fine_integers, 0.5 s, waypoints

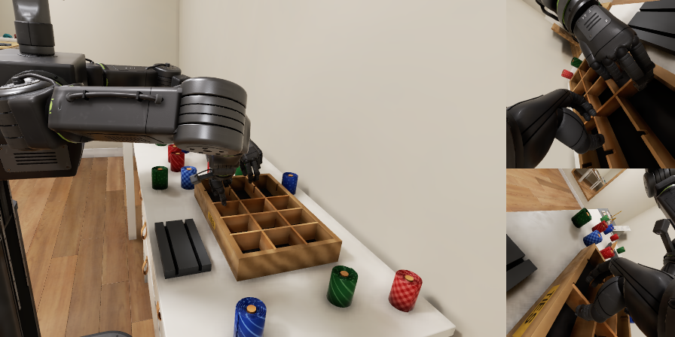R 449 -46 76, 27 6 -96, -2 100 6, 40, tips 13 14 105, 20 66 105, 5 66 105, -8 34 52, -18 33 48. L 546 6 111, 26 9 -96, -18 98 5, 31, tips 13 -18 104, 20 -61 105, 5 -61 105, -9 -35 52, -18 -33 46. Base. Camera 204 -827 488, 36 86 -36, 93 -36 9
44869,-4628,7643,-209,28684,902,3963,1251,1402,10470,2009,6601,10517,486,6649,10494,-810,3448,5183,-1849,3287,4772,54596,592,11089,-2534,28560,1030,3070,1279,-1771,10401,2014,-6092,10498,532,-6110,10482,-861,-3473,5151,-1835,-3326,4650,0,0,0

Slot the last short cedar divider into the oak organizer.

44143,-1754,13727,-128,28764,516,4165,1257,1224,10466,2006,6703,10509,480,6663,10497,-807,3416,5502,-1771,3300,4962,55054,21777,11227,-10818,26766,1774,3149,1299,-1713,10388,2008,-6103,10486,556,-6140,10469,-858,-3346,5494,-1750,-3245,4924,4,13,-1
